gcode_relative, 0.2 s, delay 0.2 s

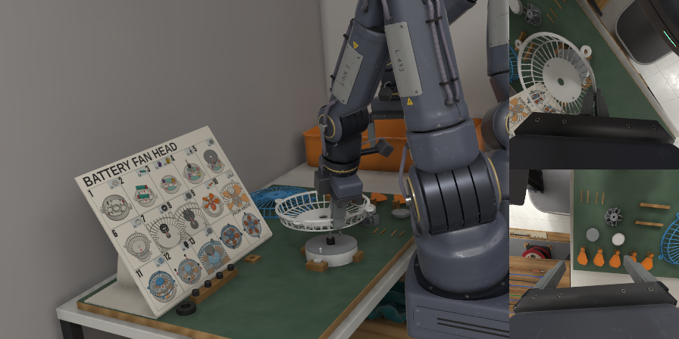R 351 -321 184, 0 0 -100, 98 20 0, 110. L 328 61 142, 24 -23 -94, -67 66 -33, 3. Base. Camera -223 1109 590, 55 -79 -27, -83 -54 -11

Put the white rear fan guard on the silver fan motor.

T2 G91 G1 X0.2 Y-1.9 Z-5.3 A0.0 B0.0 C0.0 S0.2
